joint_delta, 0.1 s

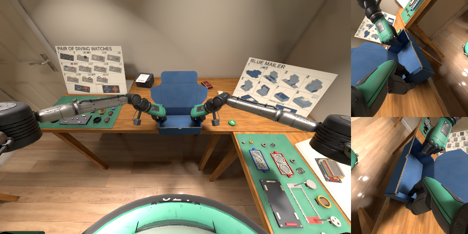R joints 64 42 -85 85 80 -45 -42, 513 -130 916, 19 -18 -97, 23 96 -14, 0, tips 11 34 124, 17 51 121, 6 46 60, -10 43 56, -22 42 51. L joints 72 40 -97 82 101 -37 -57, 512 90 923, 21 4 -98, -11 99 2, 0, tips 14 -39 125, 17 -58 122, 6 -47 62, -10 -43 56, -22 -41 51. Torso joints 392. Base. Head 0 48. Camera 79 -1 1449, 66 0 -75, 0 -100 0

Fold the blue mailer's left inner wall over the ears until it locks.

R498493501488508500488500t501530487i504483490m500499503r500499500l500500500 L481492509472526495465500t504474489i500503499m500502500r500500500l500500500 T499 B500500500
